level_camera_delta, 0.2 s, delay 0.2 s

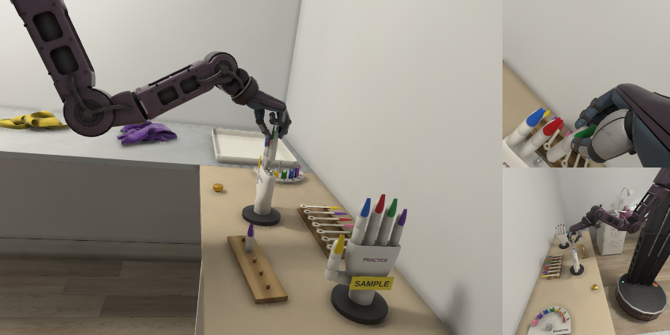R 78 198 826, 29 95 9, 91 -31 29, 10, tips 13 29 104, 20 50 105, 5 52 105, -9 36 47, -18 35 43. Base. Camera 424, 4 33 94, 99 -12 0

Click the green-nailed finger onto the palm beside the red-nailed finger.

R501508504500500500490t501509498i500497499m500495498r500500500l501499501 B500500500
